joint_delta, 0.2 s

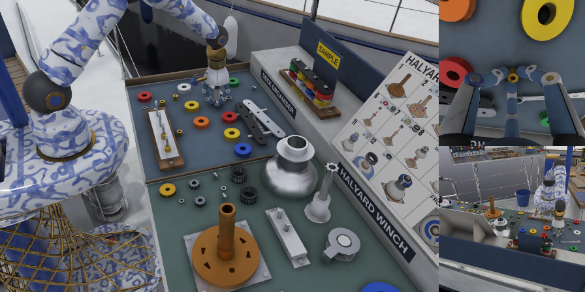R joints -18 45 -8 89 8 47 -63, 570 115 878, 0 0 -100, 35 94 0, 15, tips 0 -15 147, 15 9 147, -12 7 148. Torso joints 550. Base. Camera 168 -842 1577, 30 69 -66, 92 -39 1

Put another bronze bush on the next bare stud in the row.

R496480496505496514508485t500503498i496498498m505497496 B500500500
